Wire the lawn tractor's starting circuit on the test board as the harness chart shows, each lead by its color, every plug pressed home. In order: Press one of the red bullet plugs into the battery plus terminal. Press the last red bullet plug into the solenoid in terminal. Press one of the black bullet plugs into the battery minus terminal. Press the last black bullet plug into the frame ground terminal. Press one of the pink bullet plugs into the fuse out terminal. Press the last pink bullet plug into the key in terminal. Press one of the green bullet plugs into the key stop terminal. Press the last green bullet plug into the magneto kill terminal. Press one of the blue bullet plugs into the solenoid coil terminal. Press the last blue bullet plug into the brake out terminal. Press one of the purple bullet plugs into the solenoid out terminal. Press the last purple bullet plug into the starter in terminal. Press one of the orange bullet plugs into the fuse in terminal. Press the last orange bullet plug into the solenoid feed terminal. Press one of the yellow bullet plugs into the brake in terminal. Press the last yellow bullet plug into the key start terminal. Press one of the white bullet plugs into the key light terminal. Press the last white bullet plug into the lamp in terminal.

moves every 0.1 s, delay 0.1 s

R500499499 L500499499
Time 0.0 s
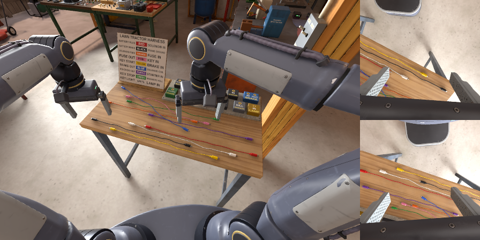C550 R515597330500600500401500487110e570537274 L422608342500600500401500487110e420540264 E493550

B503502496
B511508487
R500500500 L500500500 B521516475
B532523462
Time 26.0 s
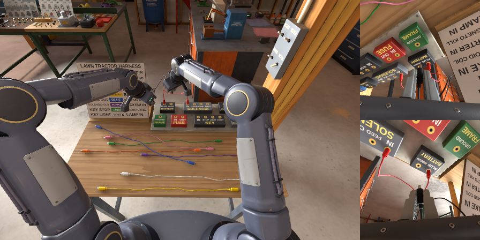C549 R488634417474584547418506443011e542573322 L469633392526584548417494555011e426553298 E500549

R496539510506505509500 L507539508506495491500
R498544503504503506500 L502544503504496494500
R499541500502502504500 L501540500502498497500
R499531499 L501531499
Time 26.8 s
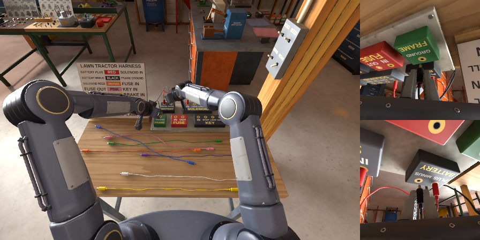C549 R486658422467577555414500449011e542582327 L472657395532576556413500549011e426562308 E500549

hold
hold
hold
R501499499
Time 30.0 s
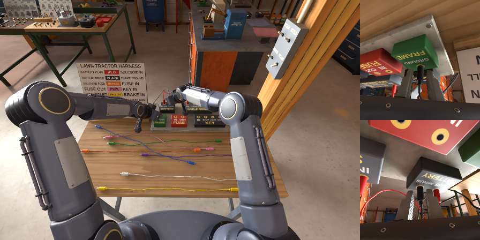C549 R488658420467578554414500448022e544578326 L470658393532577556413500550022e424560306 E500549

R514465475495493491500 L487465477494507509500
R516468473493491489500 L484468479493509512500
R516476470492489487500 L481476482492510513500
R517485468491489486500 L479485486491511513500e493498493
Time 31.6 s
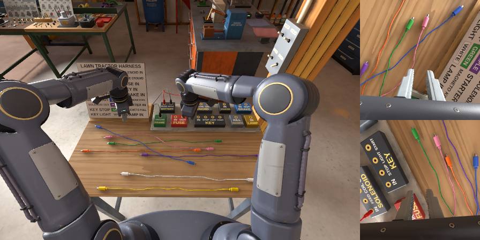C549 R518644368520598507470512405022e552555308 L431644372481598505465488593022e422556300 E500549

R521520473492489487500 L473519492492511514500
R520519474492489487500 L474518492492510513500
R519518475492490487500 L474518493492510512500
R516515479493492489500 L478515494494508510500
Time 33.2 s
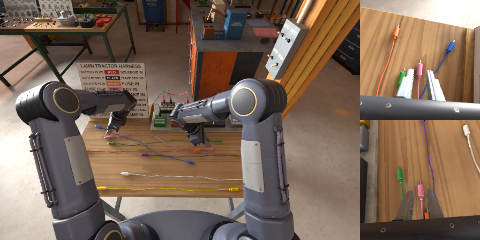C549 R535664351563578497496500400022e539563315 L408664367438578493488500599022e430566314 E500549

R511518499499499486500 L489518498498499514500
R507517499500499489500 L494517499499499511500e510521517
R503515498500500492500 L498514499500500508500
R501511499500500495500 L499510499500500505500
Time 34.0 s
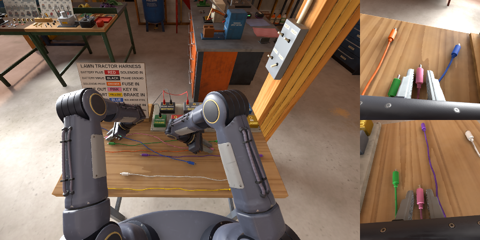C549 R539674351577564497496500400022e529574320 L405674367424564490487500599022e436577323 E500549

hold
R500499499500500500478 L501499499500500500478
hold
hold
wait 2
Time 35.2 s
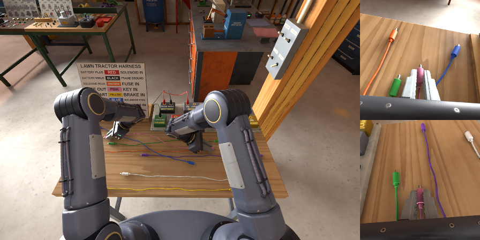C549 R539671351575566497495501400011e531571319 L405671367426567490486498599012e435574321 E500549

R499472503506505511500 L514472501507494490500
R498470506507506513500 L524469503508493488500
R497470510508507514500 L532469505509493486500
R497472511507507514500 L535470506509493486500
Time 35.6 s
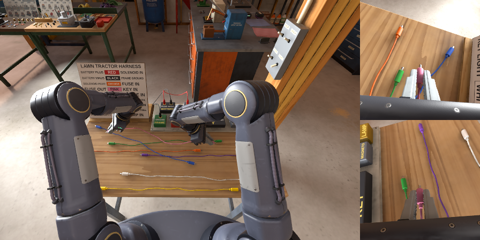C549 R537658354561579498485509402011e541560312 L415659369440580493475490596012e432564313 E500549

R496471511507507515500 L535470507509493487500
R496470512508507515500 L536470507509493486500
R496470512508507515500 L537470506509492486500
R496471512508507515500 L536470506509492486500
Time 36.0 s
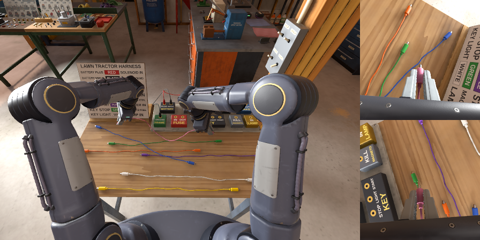C549 R535646360541591502472515405011e552552305 L430646372458591499462483591012e431557306 E500549

R496471512508507515500 L536471507509493486500
R496472513508507515500 L537472508509493486500
R496475513508507514500 L537474509509493486500
R495482516507507514500 L539482510509493486500
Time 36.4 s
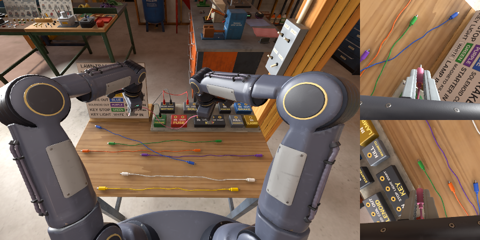C549 R533634366521597510458518411011e560548298 L446634376477597509448481583011e431553302 E500549

R495489519508507515500 L542488511510493486500
R495496521508507515500 L544495513510493486500
R494499522508507515500 L544499513509493486500
R494500523508507515500 L546501514509493486500e504505507
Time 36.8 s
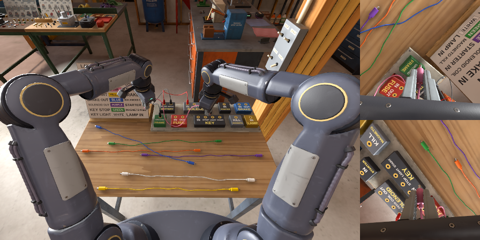C549 R531631375501598520445517418011e565548298 L465631382496598521436481574011e433553302 E500549

R495500524508507515500 L546500514510493486500
R495500523508507515500 L545500513510493486500
R494500523508507515500 L545499514510493486500
R494500523509507515500 L544499514510493486500
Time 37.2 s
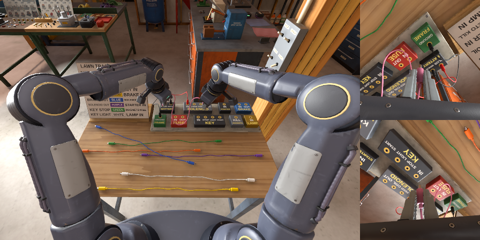C549 R528632386482593531433512426011e570551300 L485631389512593535425486564011e437554305 E500549

R495501523509507515500 L543501514510493485500
R496508519508507514500 L537508511509493486500
R496518514507506513500 L527518509509493487500
R497530508506505512500 L516530506508494489500
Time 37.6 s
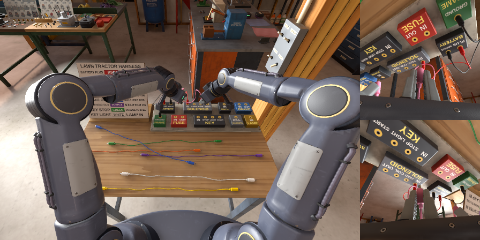C549 R526636395467583544424505435011e574555303 L500635395526583550416494554011e442556307 E500549

R498539504505505510500 L507539502506496491500
R498540501504503506500 L501541501504497494500
R499538499502501503500 L500538500
R499529499 L500529499501500499500
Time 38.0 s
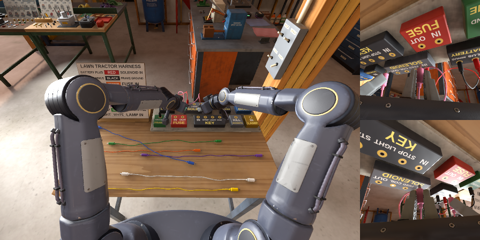C549 R526653396461577550421500439011e579563309 L503652396531577556413499549011e449559311 E500549

R499518499 L499519499
R499508498 L499508499
hold
hold
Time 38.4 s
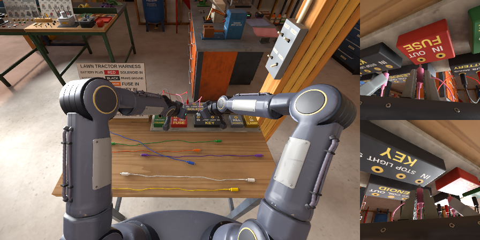C549 R525658396460577550421500438011e579565312 L503657396531576556413499550011e451561313 E500549

hold
hold
L499499499
R499498499 L498499499
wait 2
R499499499
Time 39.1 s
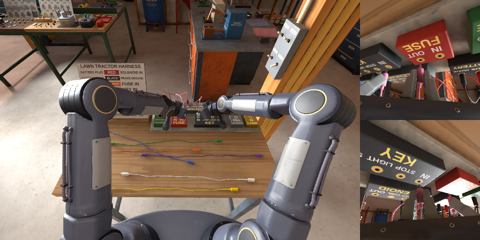C549 R525658396460577550421500438011e578565311 L502657396531577556413499550011e451561313 E500549

hold
R499500499
R499502500501500500500 L500502499
R499504501 L500505499500500499500
R499506501 L500507500
R500507500 L499508499
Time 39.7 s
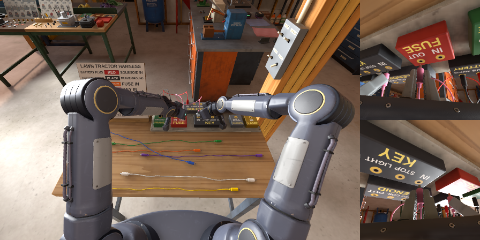C549 R525659396460577551421500438011e578566313 L502659396532576556413500550011e451562314 E500549

R500508499 L499508499
R500511499 L499510498
R500514499 L499514498
R500516499 L499516499
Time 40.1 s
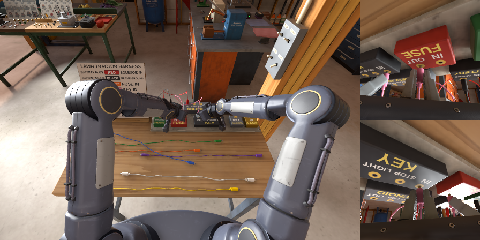C549 R525662397460576552421500439011e579568315 L502662397533575557413500550011e453563316 E500549

R500515499 L499515499
R500511499 L499510498
R500505499 L499504498
R500499499 L499499498
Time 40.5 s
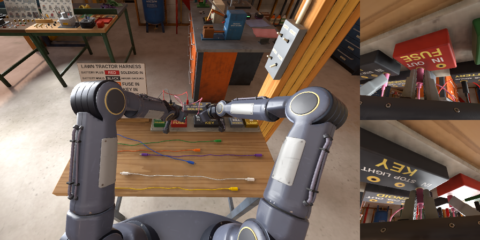C549 R525663398459575553421500439011e579569315 L503663398533575558413500550011e454564317 E500549

R500498499 L499497498
hold
hold
R500498499500501500511 L499497498500499500511
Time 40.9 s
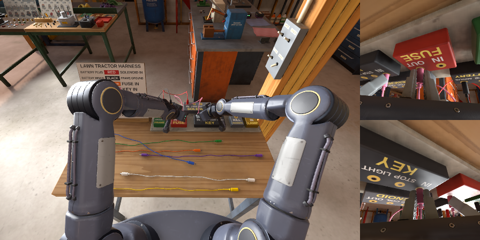C549 R525662397460576551421500438011e578568314 L502663396532576556413500550011e453564315 E500549

hold
hold
R500498499501500499500
hold
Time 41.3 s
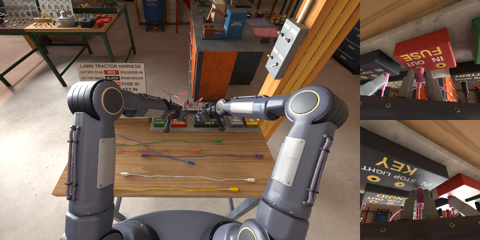C549 R525662397460576551421500439015e578568314 L502662396532576556413500549022e453563315 E500549

hold
R500498497 L499498498
R502495495 L497495495
R505488491499499499500 L495488490500501501500
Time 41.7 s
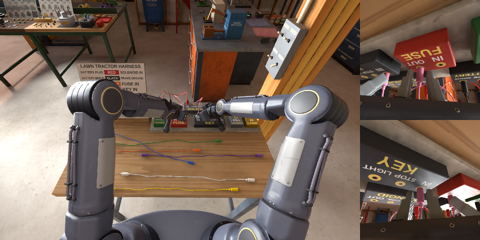C549 R525662396461576551421500439022e578567313 L502662396532576556413500549022e453562314 E500549

R509479487499498498500 L492480485499503503500
R512471482498496495500 L488471481497505505500
R514467479496494492500 L485466478495507508500
R512468479494492489500 L481467477494509510500
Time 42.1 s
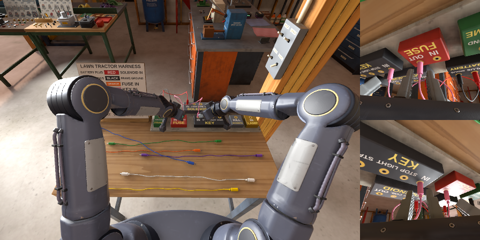C549 R530652390463580548424503435022e580558303 L498652389530580552416496554022e442556307 E500549

R510475481494491488500e498487485 L477476478494510512500
R508483483494490487500 L471483481493511513500
R506490485494490487500 L467490483493512513500
R504493486494490487500 L464494484493512513500
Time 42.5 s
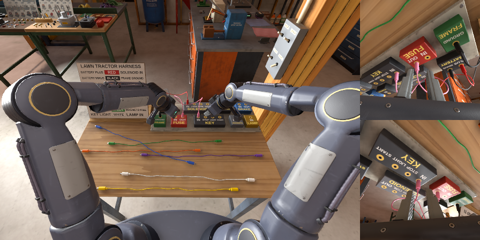C549 R534643383473589536435510425022e578553298 L487642381522589540426488567022e431553301 E500549

R503495486493490487500 L464496484493511513500
R504495486493491487500 L464495484493511513500
R504495486494491487500 L464495484492511513500
R504495486494490487500 L464495484493511513500
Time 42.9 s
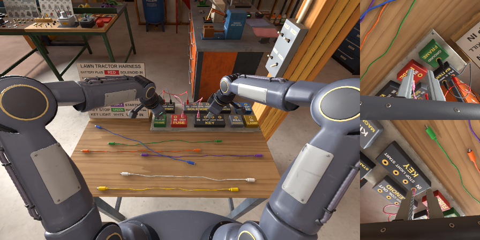C549 R536640377487596524448514415022e574551298 L472640374510596528442483580022e426551297 E500549

R504496486494490487500 L465496485493511512500e491500495
R504500487494490487500 L464501486493511513500e492502498
R504506489494491487500 L465506487493511513500
R504511490494490487500 L466511488493511513500
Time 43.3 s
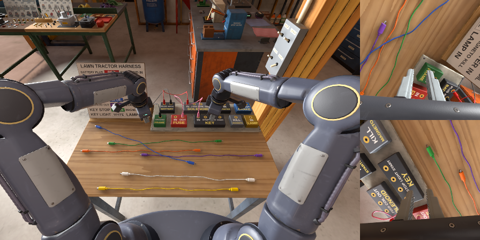C549 R538640372503599515465515408022e570551300 L457640368496598517460483590022e423551295 E500549

R503514490494490487500 L466515488493511513500
R504516490494491487500 L466516489493511513500
R504517490494490486500 L466516490493511514500
R503516491494490487500 L467516490494510513500
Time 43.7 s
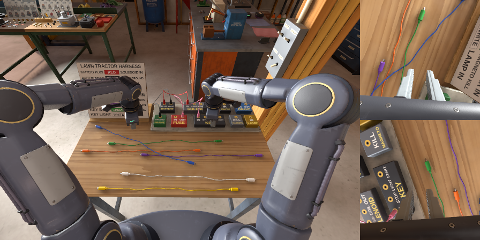C549 R540646368521598507481511402022e564553305 L441646363479597508479487597022e422553296 E500549

R504516491494491487500 L466516489493511513500
R504515491494491487500 L467515490493511513500
R503514491494491488500 L469514491494510512500
R503512493495492490500 L475511493495508510500
